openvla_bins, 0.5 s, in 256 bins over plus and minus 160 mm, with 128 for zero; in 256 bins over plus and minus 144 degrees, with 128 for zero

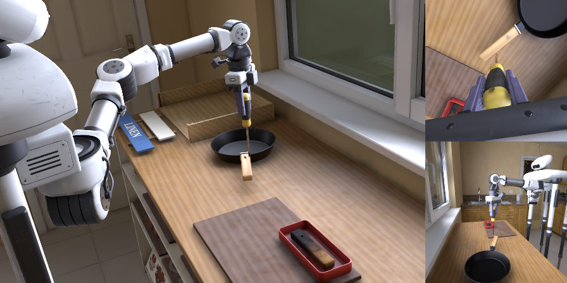R 93 -96 1453, 13 91 40, 44 -41 80, 33. Base. Camera 760, -12 -91 -40

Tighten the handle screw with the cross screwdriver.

133 117 169 123 95 114 55 128 128 128
